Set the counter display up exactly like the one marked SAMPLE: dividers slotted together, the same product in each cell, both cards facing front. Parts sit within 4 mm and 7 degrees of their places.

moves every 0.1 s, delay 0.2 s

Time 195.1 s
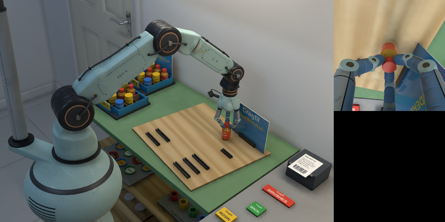C533 R564738596500600500595500532019t500482646i515509646m484509646e497628567

R500493500i492495496
R499486500
R495479503
R488474509500501500500
R476475518500502500500t500507497i490495495m510494495
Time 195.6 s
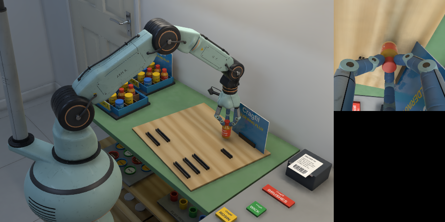C533 R563733597500600500595500532019t500482646i515509646m484509646e495624566

R465481525500504500500t500508496i489494494m511493494
R460487528500505501500t500510496i488493494m512492494
R459491529500505501500
R459495529500505501500
R458497529500505501500
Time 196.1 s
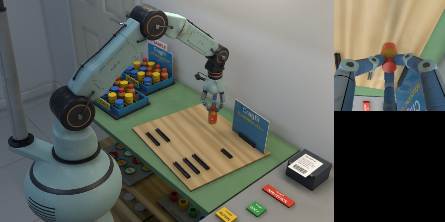C533 R545724610501600500597499525019t500483646i515508646m485509646e483613571

R458498530500505500500
R458500529500505500500
R458500529500505501500
R458500530501505501500
R458500530501504501500
